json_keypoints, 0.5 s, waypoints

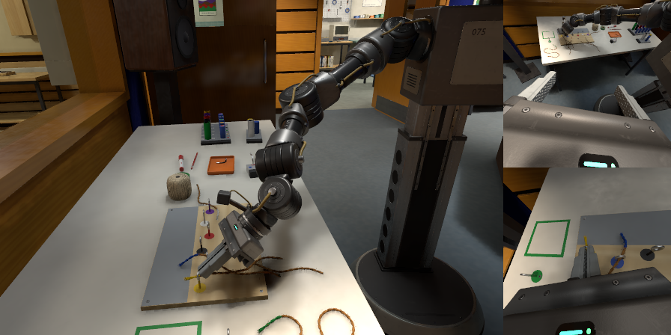R 613 -752 45, 30 -72 -63, -93 -38 0, 3. L 540 59 447, -21 -82 -53, -96 28 -7, 110. Camera 1092 -618 492, -91 -7 -42, -6 100 -2
{"right": {"points": [577.1, -666.0, 120.8, 623.1, -748.0, 45.4, 602.1, -756.6, 45.3]}, "left": {"points": [564.4, 157.7, 511.3, 477.5, 77.8, 442.9, 601.9, 40.8, 451.6]}}

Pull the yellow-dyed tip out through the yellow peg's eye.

{"right": {"points": [577.2, -666.2, 121.5, 636.6, -742.7, 46.1, 588.9, -762.2, 46.0]}, "left": {"points": [564.6, 157.9, 511.2, 477.7, 78.0, 442.8, 602.0, 41.0, 451.6]}}
